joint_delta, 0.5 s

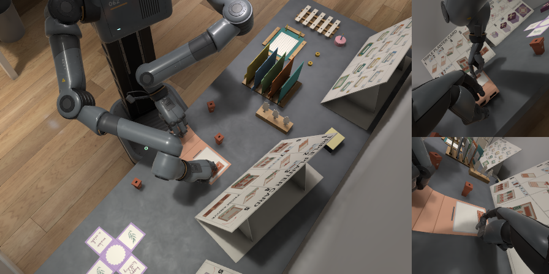R joints 52 32 -43 71 81 -68 -43, 653 -79 13, -1 -1 -100, 24 97 -2, 0, tips 35 77 95, 30 110 121, 6 40 64, -13 38 60. L joints 84 26 -87 105 -144 93 -69, 473 -68 47, 21 4 -98, -96 -18 -21, 26, tips 17 -25 124, 25 -68 125, 6 -67 125, -13 -40 66. Torso joints 657. Camera 1075 -305 1195, -40 24 -88, 52 85 0

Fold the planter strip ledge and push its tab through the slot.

R508489481482483497507500t500500500i499494501m500500500r500500500 L502509501491504485490496t500497499i500502500m500502500r500500500
